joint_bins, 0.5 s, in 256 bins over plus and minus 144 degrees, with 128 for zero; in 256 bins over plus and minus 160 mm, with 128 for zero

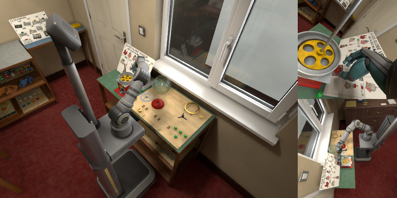R joints 0 48 51 81 -21 34 -26, 478 364 990, -1 -1 -100, 34 94 -1, 26, tips 13 20 104, 21 58 106, 6 59 105. Torso joints 587. Base. Camera -232 -569 1920, 46 49 -74, 73 -68 0

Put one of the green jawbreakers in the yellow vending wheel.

134 135 126 135 126 118 121 104 128 128 128 128 128 128 128 128 128 128 128 128 128
